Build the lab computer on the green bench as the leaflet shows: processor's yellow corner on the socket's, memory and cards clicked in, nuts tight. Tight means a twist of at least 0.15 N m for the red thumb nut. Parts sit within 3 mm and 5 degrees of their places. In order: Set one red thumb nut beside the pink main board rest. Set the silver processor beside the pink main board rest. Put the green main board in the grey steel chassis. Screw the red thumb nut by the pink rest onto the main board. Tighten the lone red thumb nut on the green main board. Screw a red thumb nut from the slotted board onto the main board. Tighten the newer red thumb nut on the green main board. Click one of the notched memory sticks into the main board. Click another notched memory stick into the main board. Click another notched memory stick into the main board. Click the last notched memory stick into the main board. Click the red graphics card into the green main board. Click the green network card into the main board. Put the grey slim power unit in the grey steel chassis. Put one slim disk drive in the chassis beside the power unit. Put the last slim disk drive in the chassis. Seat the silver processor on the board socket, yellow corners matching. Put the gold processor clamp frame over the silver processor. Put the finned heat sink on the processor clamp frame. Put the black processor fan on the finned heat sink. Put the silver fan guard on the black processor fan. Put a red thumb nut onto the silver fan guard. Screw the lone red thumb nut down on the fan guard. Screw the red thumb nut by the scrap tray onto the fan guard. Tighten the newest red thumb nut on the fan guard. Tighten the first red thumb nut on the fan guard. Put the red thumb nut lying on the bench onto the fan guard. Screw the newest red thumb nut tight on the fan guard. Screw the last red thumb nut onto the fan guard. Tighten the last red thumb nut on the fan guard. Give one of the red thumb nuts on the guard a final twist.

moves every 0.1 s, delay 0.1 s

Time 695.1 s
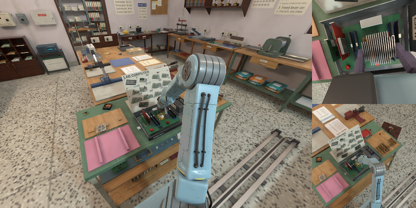C538 R507642412474585546587499550061e536542332

R500505500
R500505500
R500505499
R500505499
R500505500
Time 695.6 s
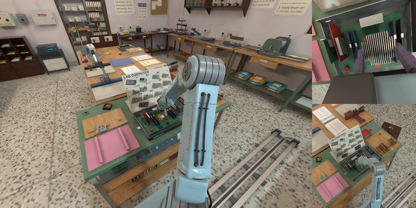C538 R507645412474585546587499550061e537543334

R501504500
R501504500
R500505500
R500505500
R500505500
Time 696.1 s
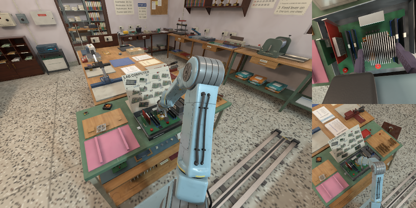C538 R507648412474585546587499550061e538545336

R500505500
R500505499
R501505500
R501505500
R500504500
